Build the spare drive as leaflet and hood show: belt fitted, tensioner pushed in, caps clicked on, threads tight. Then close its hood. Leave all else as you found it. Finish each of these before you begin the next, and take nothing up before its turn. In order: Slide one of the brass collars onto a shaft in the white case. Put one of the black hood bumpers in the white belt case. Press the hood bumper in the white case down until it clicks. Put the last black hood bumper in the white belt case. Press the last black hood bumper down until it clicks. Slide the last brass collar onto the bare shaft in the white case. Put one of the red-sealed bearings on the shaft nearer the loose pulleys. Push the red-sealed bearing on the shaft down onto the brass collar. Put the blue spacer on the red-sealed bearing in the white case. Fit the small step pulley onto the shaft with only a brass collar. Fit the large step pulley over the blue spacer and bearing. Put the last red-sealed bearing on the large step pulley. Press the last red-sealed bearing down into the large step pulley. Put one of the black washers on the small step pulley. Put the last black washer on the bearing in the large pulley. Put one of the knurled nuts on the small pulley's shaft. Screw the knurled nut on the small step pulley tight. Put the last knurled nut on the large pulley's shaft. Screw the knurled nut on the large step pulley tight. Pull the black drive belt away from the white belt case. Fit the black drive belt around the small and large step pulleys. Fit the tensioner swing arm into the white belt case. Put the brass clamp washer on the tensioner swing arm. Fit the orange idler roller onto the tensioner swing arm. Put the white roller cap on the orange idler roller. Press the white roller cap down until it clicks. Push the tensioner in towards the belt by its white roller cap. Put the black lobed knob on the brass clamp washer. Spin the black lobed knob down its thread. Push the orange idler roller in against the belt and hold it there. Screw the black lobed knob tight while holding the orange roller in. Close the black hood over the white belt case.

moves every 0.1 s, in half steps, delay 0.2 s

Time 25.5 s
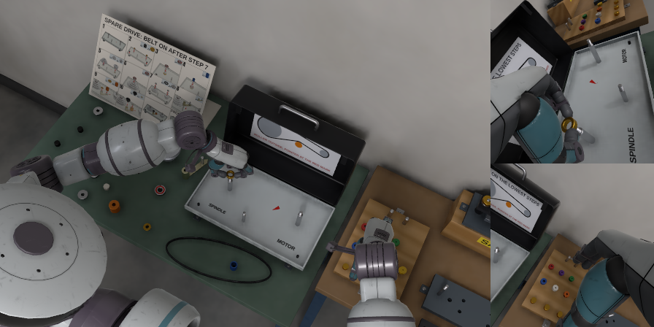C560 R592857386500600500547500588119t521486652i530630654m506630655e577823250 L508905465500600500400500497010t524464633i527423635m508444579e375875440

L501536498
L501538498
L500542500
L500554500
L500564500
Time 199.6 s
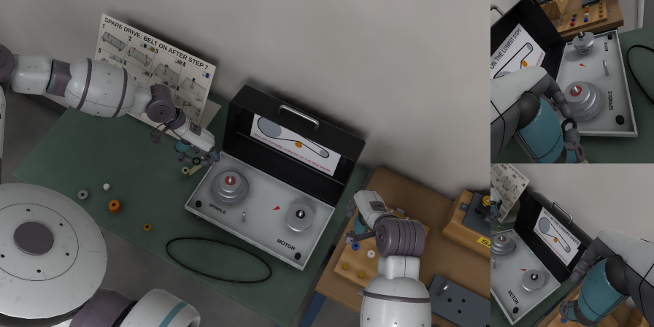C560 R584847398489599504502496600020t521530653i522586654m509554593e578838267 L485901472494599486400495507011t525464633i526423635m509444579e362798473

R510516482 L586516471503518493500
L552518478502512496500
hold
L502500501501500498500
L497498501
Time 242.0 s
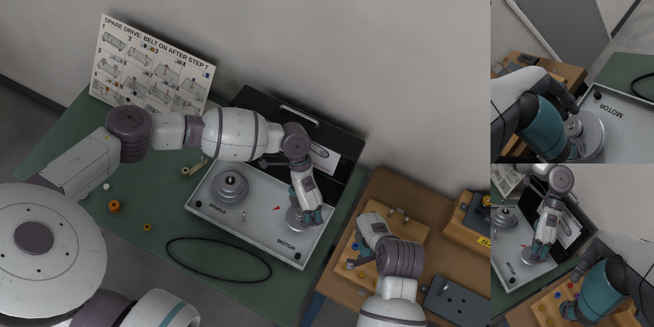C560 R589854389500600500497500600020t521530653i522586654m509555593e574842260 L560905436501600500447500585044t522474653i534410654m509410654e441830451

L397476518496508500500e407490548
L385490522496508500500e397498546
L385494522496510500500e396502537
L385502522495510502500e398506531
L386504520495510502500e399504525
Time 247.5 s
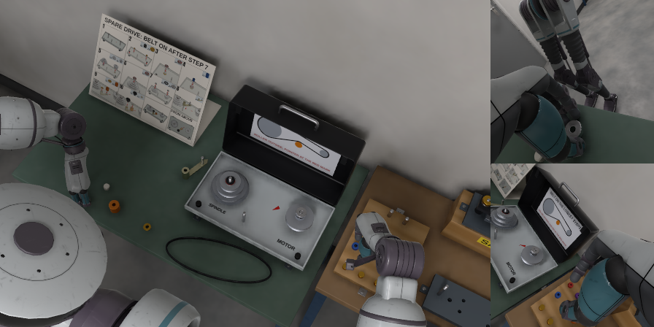C560 R589854388500600500497500600020t521530653i522586654m509555593e574842260 L392930458500600501471499596029t521470653i533420655m509422655e305819443

Li500505500m500499500
Li500505500
Lt500493499i500501499m500503499
Lt501486497i499503498m500506498
Lt501479495i499506497m499508496
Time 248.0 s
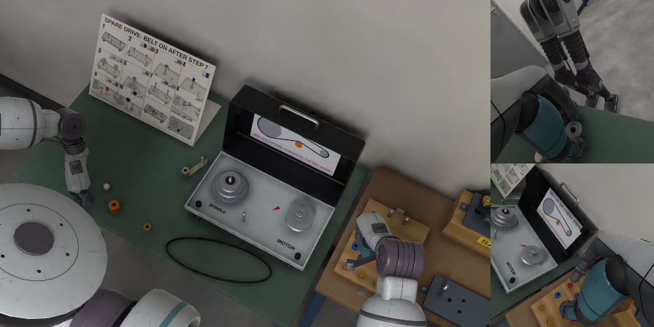C560 R589854388500600500497500600020t521530653i522586654m509555593e574842260 L393930458500600500471500596027t522471654i534425655m509423655e305819443

Lt502479495i499508498m499508497
hold
hold
Lm500508497
hold
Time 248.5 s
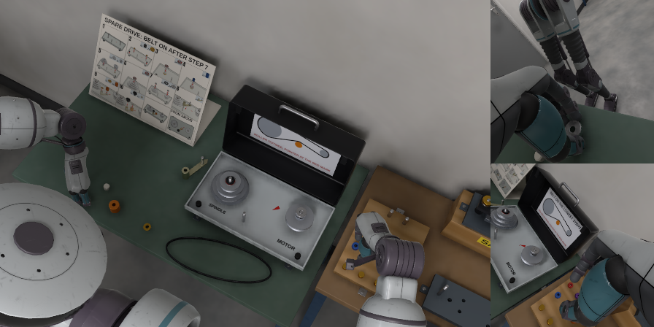C560 R589854388500600500497500600020t521530653i522586654m509555593e574842260 L392930459500600501471499596023t522468653i534426654m508424654e305819443

hold
L501490498
L507472499498496499500e494484500
L532450502500484500500e495478502
L559440503500472500500e500482504
L584446500498466499500e512494512
L600456505499464497500
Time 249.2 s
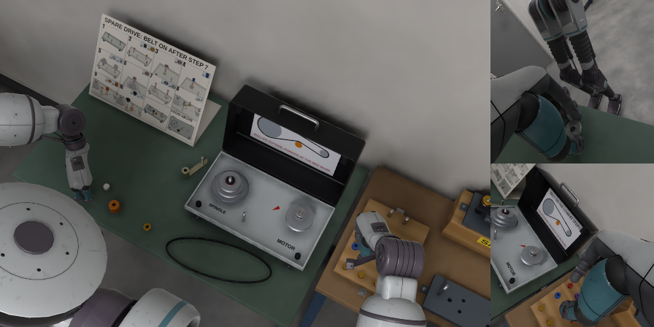C560 R589854389500600500497500600020t521530653i522586654m509555593e574842260 L396924459500600500464499593023t522468653i534425655m509424654e304817443

L607468503501464498500
L611474505501464498500
L611476505501464498500
L612478507501464498500e549510533
L612480507501464498500e553508535
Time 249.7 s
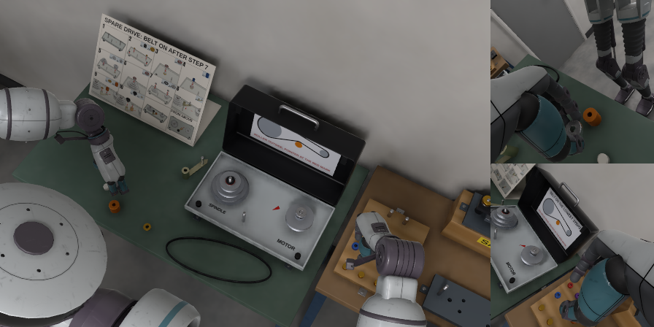C560 R589854389500600500497500600020t521530653i522586654m509555593e574842260 L422914459500600500437500578023t522468653i534425655m509424654e310818448

L612482507501464498500e555508534
L611482509501464498500e559510531
L612480512501466498500e563510530
L612482512501466498500e567508532
L613482510501466498500e571508532
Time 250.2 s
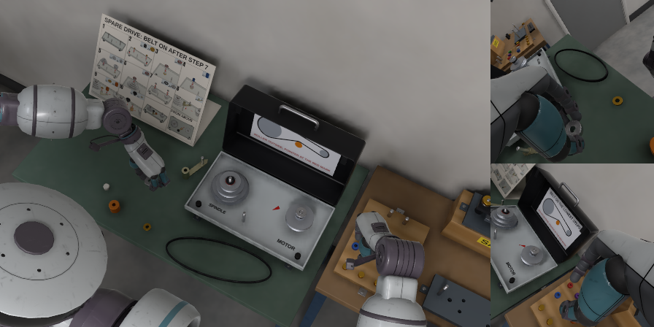C560 R589854389500600500497500600020t521530653i522586654m509555593e574842260 L450909461499600500416499555023t522468653i534425655m509424654e324820457

L612482507501466498500e574506531
L613480510501466498500e577504530
L610482507501466498500e582504527
L612480505501466498500e585504524
L613478504503468499500
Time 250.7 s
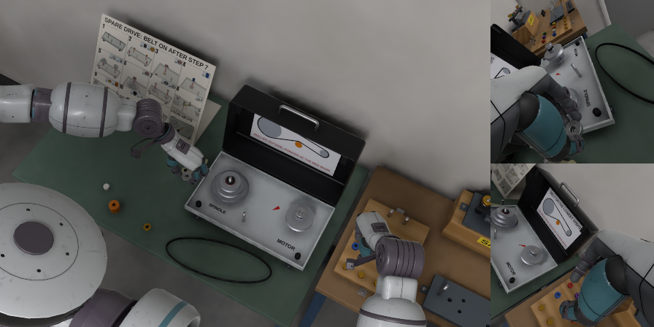C560 R589854389500600500497500600020t521530653i522586654m509555593e574842260 L478904463499600499404500528023t522468653i534425655m509424654e343822465

L610482502503468499500
L597488501503472499500
L577496502501476498500
L545500501501486498500
L516502502
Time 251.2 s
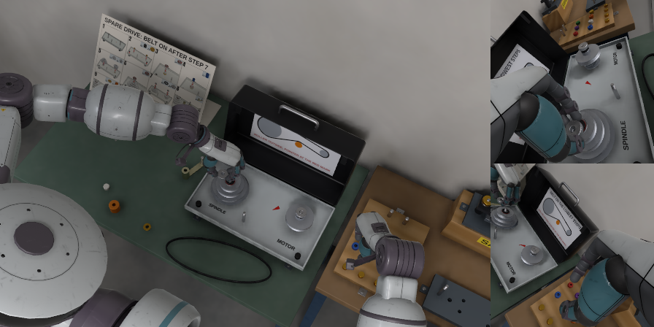C560 R589854389500600500497500600020t521530653i522586654m509555593e574842260 L505900464499600499400499502023t522468653i534425655m509424654e365824469

hold
Lt501482496i498509497
hold
L500506500
L501516503
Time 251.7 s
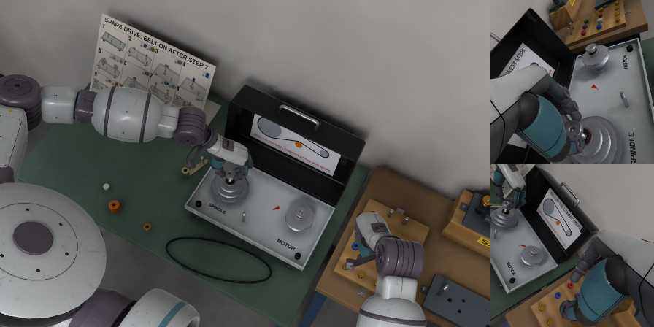C560 R589854389500600500497500600020t521530653i522586654m509555593e574842260 L508900464500600500400500497023t522468653i534425655m509424654e370826469

L499524502
L499524502e504506500
L499520502
L499518502
L500516500502512501500e509488504
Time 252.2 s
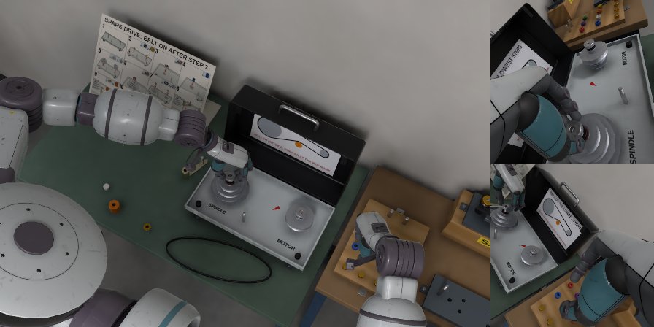C560 R589854389500600500497500600020t521530653i522586654m509555593e574842260 L508904464500600500400500497023t522468653i533425655m509424654e371827469

L499508502502536501500e518472510
L499508502500554500500e525478508
L499508502499562502500
L499508502499568502500
L499508502500572500500e538556486
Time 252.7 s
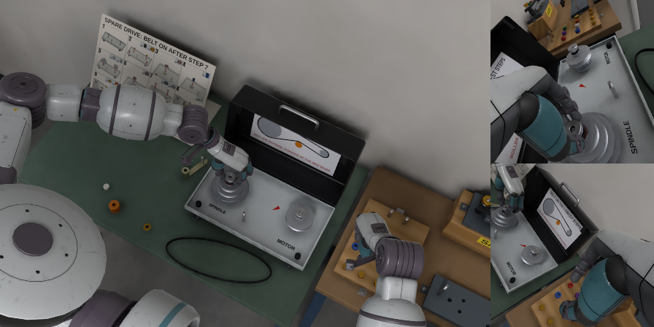C560 R589854388500600500497500600020t521530653i522586654m509555593e573842260 L508906464500600500403500523023t522468653i533425655m509424654e374824470

L497508501498578499500e551566480
L497508501500588500500t499482495
L499506502499576502500
L501506503499542502500
L501506503499514502500
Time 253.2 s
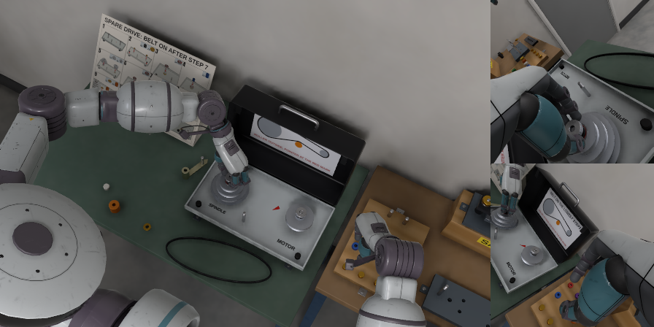C560 R589854388500600500497500600020t521530653i522586654m509555593e574842260 L508906464501600500439500579023t523468653i533425655m509424654e385833467

hold
hold
Lt499486497i499507498m500505498
Lt500495499i500502499m500502499
L499506502t500501500i500499500m500499500
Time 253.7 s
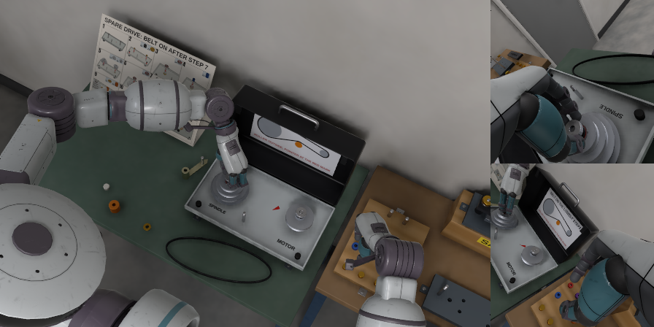C560 R589854388500600500497500600020t521530653i522586654m509555593e574842260 L508906464501600500448501585023t522468653i533425655m509425654e391834467

hold
Lt500501500i500499500m500499500
Li500499500m500499500
Lt500503500i500497500m500497500
Lt499504500i499493500m500493500
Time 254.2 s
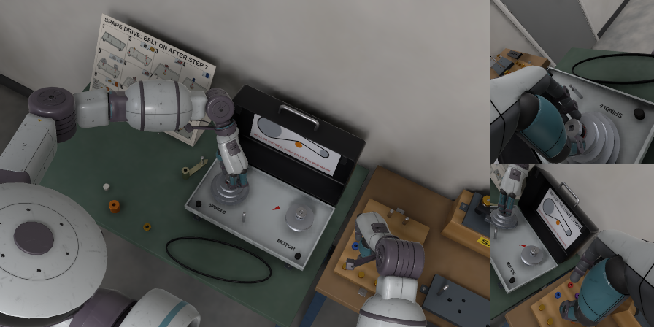C560 R589854389500600500497500600020t521530653i522586654m509554593e574842260 L508906464500600500448500585027t523470653i534423655m509422654e391834467

Lt499503500i499490500m500492500
Lt499500500i500494500m500495500
L505500504t499498500i501498500
L533502525t500497500
L552502541t500497500i500501500
L511500526e517492501
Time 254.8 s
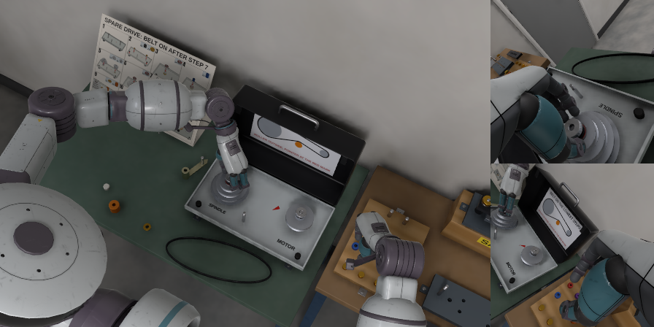C560 R589854389500600500497500600020t521530653i522586654m509555593e574842260 L508906464500600500448500585038t522472653i533414655m509414654e391834467

L445500497
L409500458
L422502433
L489500454i500505499e485502500
L561500495i500501500m500503500e562498497
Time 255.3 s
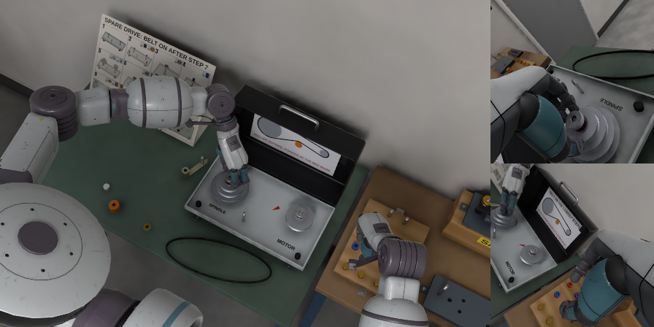C560 R590855389500600500497500600020t521530653i522586654m509555593e574842260 L506906466500600500447500585038t522470653i534411655m508411655e388833467

L595502542e602496495
L575506566e588498491
L503502545t497495499e515498500
L431498504e434498507
L401498457e394500510
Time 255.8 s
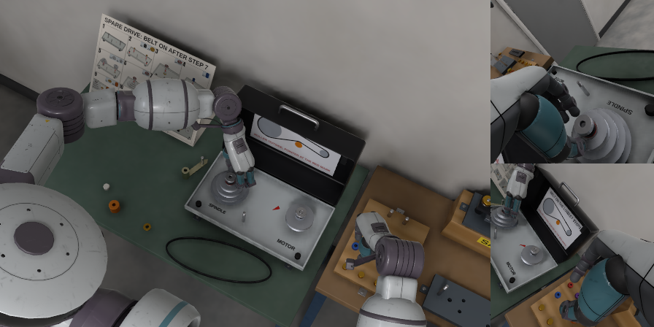C560 R590855389500600500497500600020t521530653i522586654m509555593e574842260 L515907467500600499448501585036t522471654i534415655m509415655e398833466

L422500433e412502504
L492502456i500505499
L564502496i500501500
L595502542
L573504565e587494493
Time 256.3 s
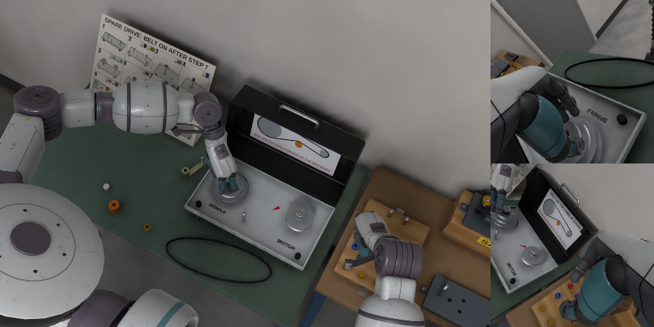C560 R588854388500600500497500600020t521530653i522586654m509555593e573843260 L500907461501600500447500585035t521469653i534414655m509414655e384833467

L503500545
L433498505
L403500458
L422500433e412500504
L492500456i500504499
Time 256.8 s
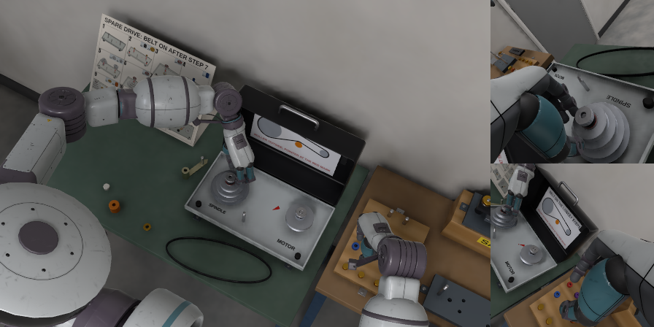C560 R590855389500600500497500600020t521530653i522586654m509555593e574842260 L510907469500600499448500585037t521470653i533410656m509415655e394833466

L564500496
L595504542
L573504565e587494493
L504500543e514490502
L433496505
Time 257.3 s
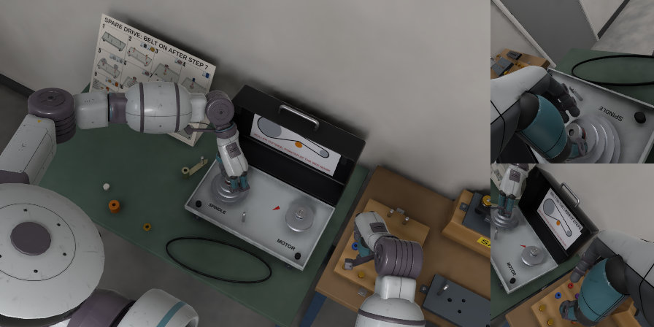C560 R588854389500600500497500600020t521530653i522586654m509555593e573842260 L508907462500600500448500585038t524473654i534415655m509415655e394834466

L403500458
L422500433
L492500456e485500500
L564502496e562498497
L595502543e602496495
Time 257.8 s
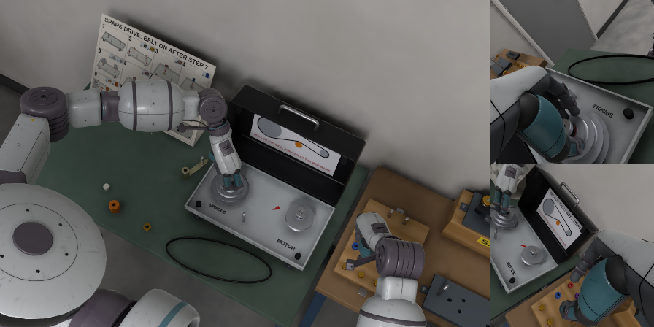C560 R589854388500600500497500600020t521530653i522586654m509555593e573843260 L503907464501600500447500585037t521469653i534413655m508410656e384834467

L573506565
L503500545t497494499
L433496505t500498500
L403498458e394498510
L415498432e406496507
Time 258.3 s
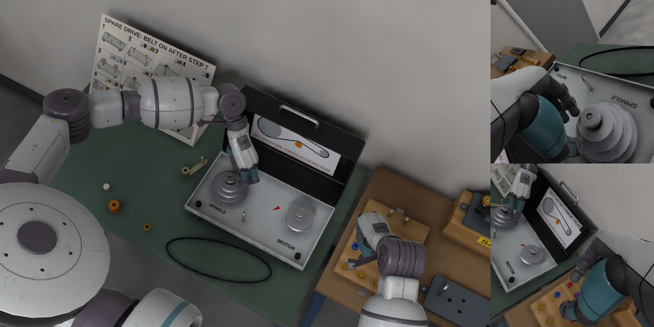C560 R590855389500600500497500600020t521530653i522586654m509555593e574842260 L515907469500600499448501585034t521469653i534415655m509415655e399834466

L450500449t500501500
L483502478
hold
L503502499
hold
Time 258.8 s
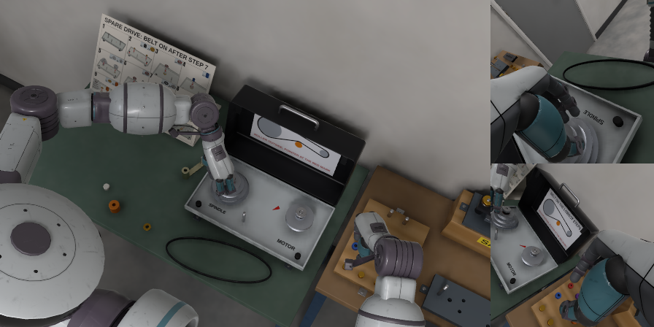C560 R588854388500600500497500600020t521530653i522586654m509554593e573842260 L498907459501600501447500585034t521469653i534415655m509415655e380833467

hold
hold
L498500499
hold
hold
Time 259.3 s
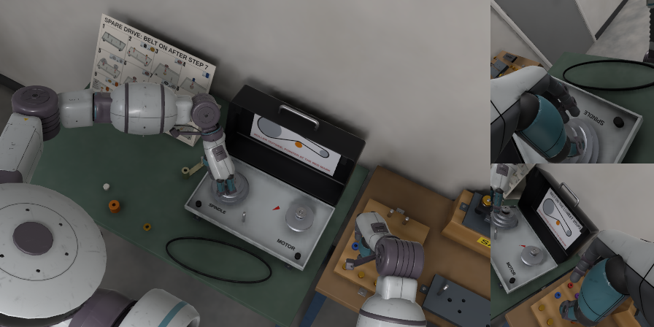C560 R589854388500600500497500600020t521530653i522586654m509555593e574842260 L498907459500600500448500585034t521469653i534415655m509415655e381833467

hold
hold
L543500507
L583500519
L598500545
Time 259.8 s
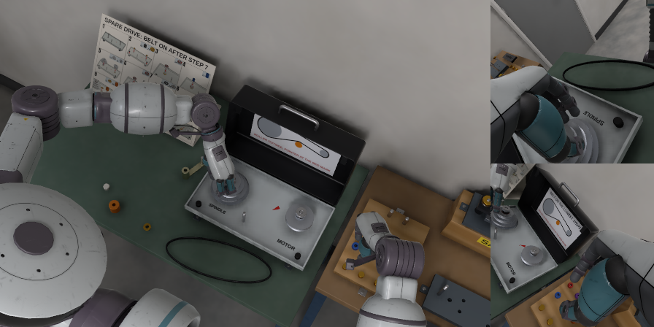C560 R589854389500600500497500600020t521530653i522586654m509555593e574842260 L499907459500600500448500585034t521469653i534415655m509415655e380833467

L572502567e587492493
L505500545t497494499e514490502
L435498506t499498500e435492510
L405500458t500499500e395502508
L424500434e412502504
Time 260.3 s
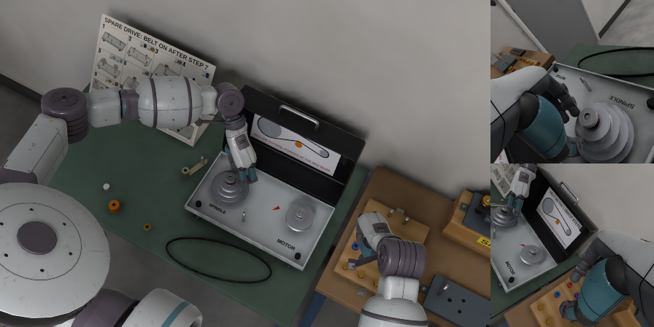C560 R590855389500600500497500600020t521530653i522586654m509555593e574842260 L512907469500600499448500585035t521470653i534414655m509415655e398833466

L492500456
L562502496
L595500543
L574502567
L503500545e517492501
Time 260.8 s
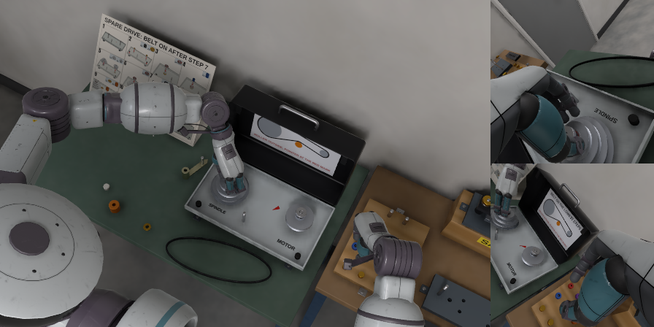C560 R588854388500600500497500600020t521530653i522586654m509554593e573842260 L508907462500600500448500585038t524473654i534415655m509415655e388834467

L434498503e435492510
L403498458e396496511
L422500433
L492502458
L564502498
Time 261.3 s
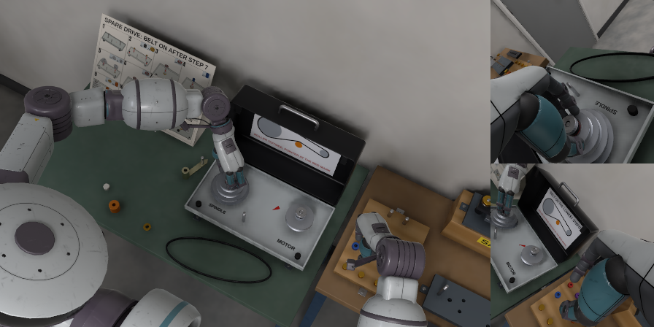C560 R589854388500600500497500600020t521530653i522586654m509555593e574843260 L503907463500600500448500585037t521470653i534414655m508411656e388833467

L593504541e603498493
L573502565e587492493
L503498545t497494499e514492502
L431500504t499498500
L402498459
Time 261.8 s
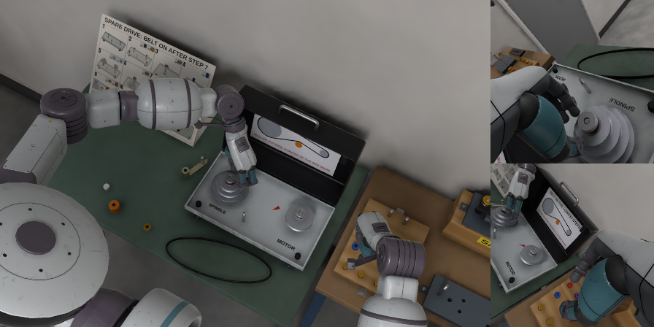C560 R590854389500600500497500600020t521530653i522586654m509555593e574842260 L514907467500600499448501585036t522471653i534415655m509415655e398834466

L423496436
L494500456e487500499
L564502496e564498498
L595500543e602496495
L571506564e587498493
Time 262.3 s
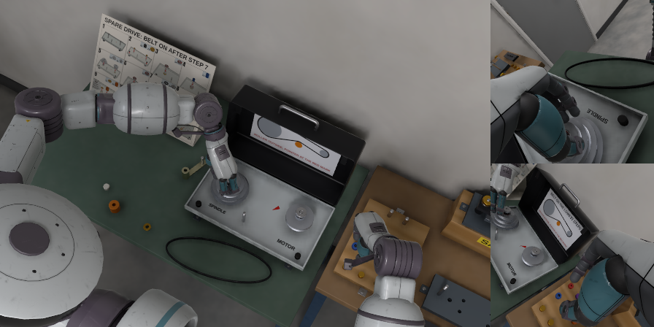C560 R588854388500600500497500600020t521530653i522586654m509555593e573843260 L501907460501600500447500585034t521469653i534415655m509415655e383834467

L503500545e515496500
L433498505e436496508
L403498458e395500508
L422500433
L492502456
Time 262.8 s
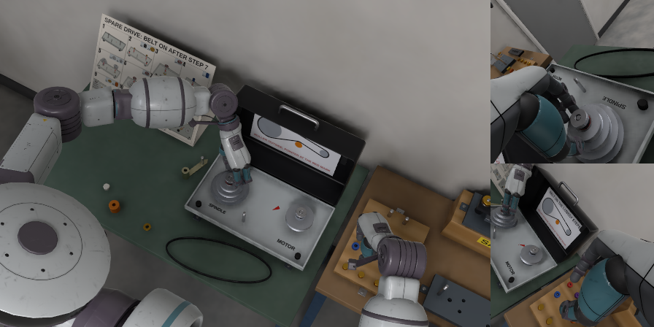C560 R590855389500600500497500600020t521530653i522586654m509555593e574842260 L507907467500600500448500585037t521469653i534409655m509414655e393833466

L564502496
L595502543e602498495
L572502567e588492496
L503500545e514494502
L434498503e434498507
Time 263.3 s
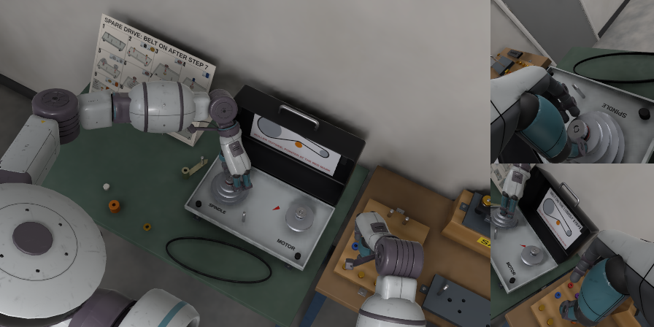C560 R589854389500600500497500600020t521530653i522586654m509555593e573842260 L512907465500600499447501585037t522472654i534415655m509415655e393834466

L403498458e395500508
L415498432e405500504
L448502448
hold
hold
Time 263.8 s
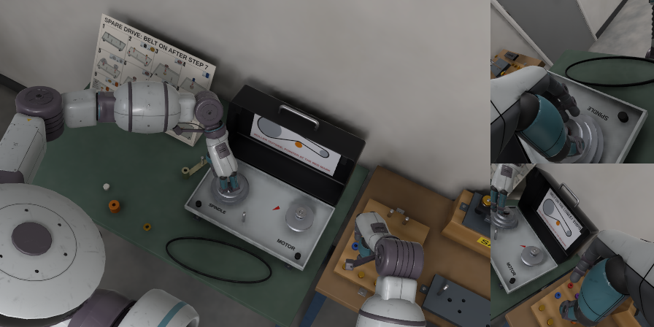C560 R588854388500600500497500600020t521530653i522586654m509555593e573842260 L499907460501600500447500585034t521469653i534415655m509414655e383834467

hold
hold
hold
L541500506
L583500519
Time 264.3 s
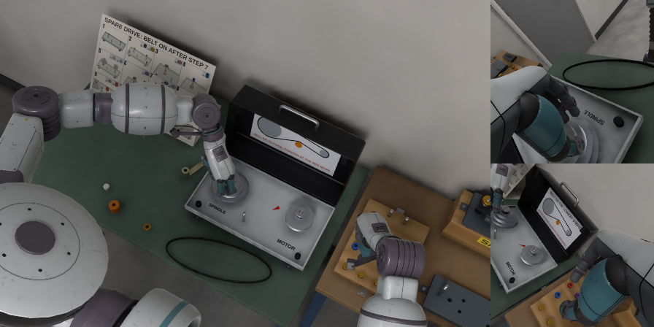C560 R589854389500600500497500600020t521530653i522586654m509555593e574842260 L499907459500600500448500585034t521469653i534415655m509415655e381834467

L598502545
L572502567e587492493
L506500544e514490502
L435498506
L405500458
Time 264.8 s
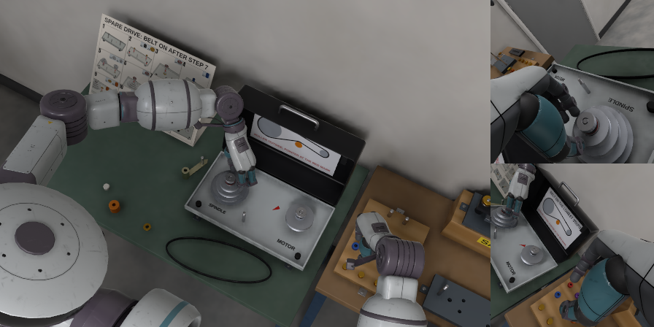C560 R590855389500600500497500600020t521530653i522586654m509555593e574842260 L515908468500600499448501585034t521470654i534415655m509415655e398835465

L423498436
L492500456e487500501
L564502496e562498497
L595502543e602496495
L573502565
